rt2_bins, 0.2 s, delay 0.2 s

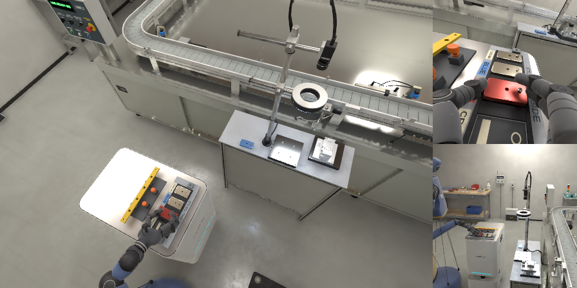R 574 -111 -5, 85 -27 -45, -24 -96 13, 60, tips 0 -44 176, 15 27 175, -15 51 178. Base. Camera 362 -465 1111, 49 12 -86, 13 -99 -7

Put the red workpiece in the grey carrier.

0 128 128 125 128 128 128 179 128 128 128 128 128 128 128 128 128 128 128 128
